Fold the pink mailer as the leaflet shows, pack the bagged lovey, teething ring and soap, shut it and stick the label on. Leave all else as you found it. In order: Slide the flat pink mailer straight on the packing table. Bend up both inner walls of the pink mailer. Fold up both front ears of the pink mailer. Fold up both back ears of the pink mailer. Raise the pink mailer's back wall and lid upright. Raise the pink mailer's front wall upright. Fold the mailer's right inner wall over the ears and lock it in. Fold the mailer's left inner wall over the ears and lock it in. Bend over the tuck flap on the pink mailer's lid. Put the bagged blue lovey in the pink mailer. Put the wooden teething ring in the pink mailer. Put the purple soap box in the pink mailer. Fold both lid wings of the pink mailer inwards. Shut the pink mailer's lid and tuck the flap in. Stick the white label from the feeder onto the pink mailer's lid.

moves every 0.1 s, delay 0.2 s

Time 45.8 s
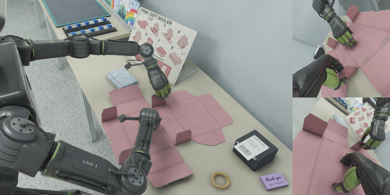C541 R496729454499600500504500600069t516505624i521589625m504587624r488590621l472591608e484672356 L514713499524597510470498595017t515469624i521437626m504437625r488436621l472436610e426654510

Lt500496500i500506500m500505500r500504500l500506499
Rt500501500i500499500 Lt500495500i500506500m500505500r500504500l500506499
Lt500495500i500506500m500505500r500504500l500504500
Lt500495500m500505500r500504500
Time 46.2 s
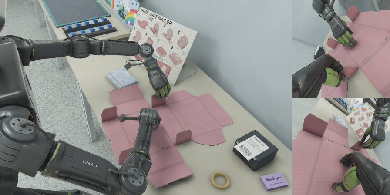C541 R496728454499600500504500600068t516505625i521589626m504587625r488590621l472591608e484672356 L514713499524597510470498595005t515464624i521445626m504443625r488441621l472444609e426654510

Lt500493497i499506497m500501499r500509500l500504500
Lt502481492i499512495m500503498
R499515494m500503501 Lt503471486i498517492m500505496
Lt504471485i498518491m500506496r501504498
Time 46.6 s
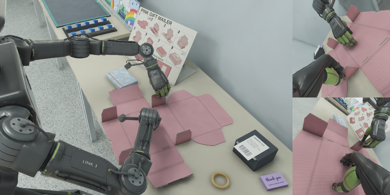C541 R496729454500600500504500600069t515505624i521589625m504586624r488590621l472591608e484672356 L514713499524597510470498595000t515461625i521447626m504447625r488449622l472449609e426654510

Lt503471486i498519491m501507497r501505498l500501500
hold
L499499500t503472486
L497498499501500500500m500506497
L495497498
